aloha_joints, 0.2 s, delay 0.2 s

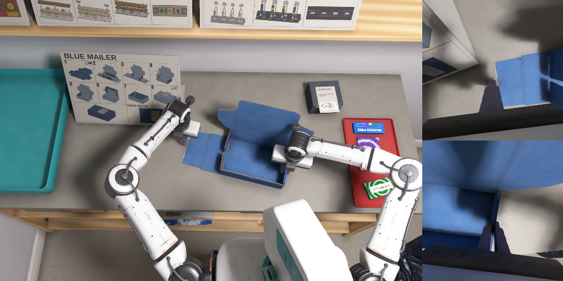R joints 113 21 -115 100 109 -73 83, 438 -81 844, 0 -3 -100, -21 -98 3, 9. L joints 107 42 -119 78 106 -76 18, 544 302 818, 0 0 -100, -22 -98 0, 0. Torso joints 257. Base. Camera 8 183 2127, 39 1 -92, 4 -100 1
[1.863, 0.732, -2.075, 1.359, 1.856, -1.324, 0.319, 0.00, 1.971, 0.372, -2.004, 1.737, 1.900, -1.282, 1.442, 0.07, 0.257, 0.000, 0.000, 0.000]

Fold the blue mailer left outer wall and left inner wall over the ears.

[1.849, 0.723, -2.074, 1.344, 1.858, -1.322, 0.318, 0.00, 1.948, 0.342, -2.029, 1.714, 1.890, -1.289, 1.445, 0.05, 0.256, 0.000, 0.000, 0.000]
